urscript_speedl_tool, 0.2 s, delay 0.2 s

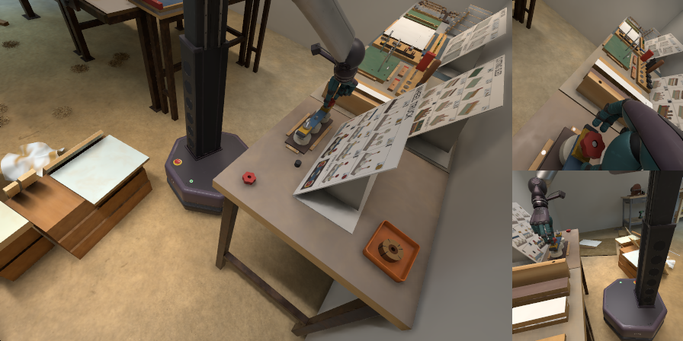R 350 488 736, 0 100 0, 59 0 80, 53, tips 15 13 124, 24 81 125, 6 81 125, -10 40 64, -22 40 58. Base. Camera 1412, 13 78 61, 99 -17 0

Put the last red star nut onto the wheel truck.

speedl(in_tool([0.003, -0.033, -0.043, 0.00, 0.00, -1.20]), a=5)
rq_move(114)
set_thumb([0.000, 0.000, 0.000])
set_index([0.000, 0.000, 0.000])
set_middle([0.000, 0.000, 0.000])
set_ring([0.000, 0.000, 0.000])
set_little([0.002, -0.003, 0.005])
set_base([0.000, 0.000, 0.00])
